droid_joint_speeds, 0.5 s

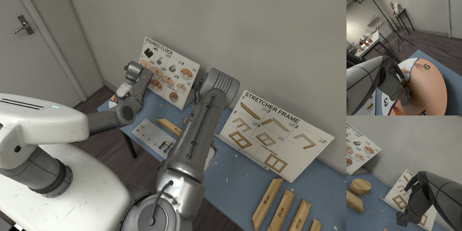R joints 101 17 -146 144 -159 114 -2, 458 -231 192, 52 -9 -85, 84 -11 53, 41, tips 12 11 130, 16 90 132, 6 47 80, -11 44 72. L joints 54 -7 53 47 -59 -115 140, 598 355 46, 0 -1 -100, 95 -31 0, 16, tips 16 -28 122, 17 -73 123, 7 -47 80, -11 -43 71. Torso joints 871. Base. Camera 65 -276 1004, 50 27 -82, 47 -88 -1

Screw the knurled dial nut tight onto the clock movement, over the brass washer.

[0.00, 0.00, 0.00, 0.00, 0.00, 0.00, 0.00, 0.60, 0.000, 0.000, 0.000, 0.000, 0.000, 0.000, 0.000, 0.000, 0.000, 0.000, 0.000, 0.000, 0.01, 0.01, 0.02, -0.01, 0.01, 0.00, 0.02, 0.88, 0.002, -0.008, 0.000, 0.001, 0.006, 0.002, 0.000, 0.000, 0.000, 0.000, 0.000, 0.000, 0.000, 0.000, 0.000, 0.000]
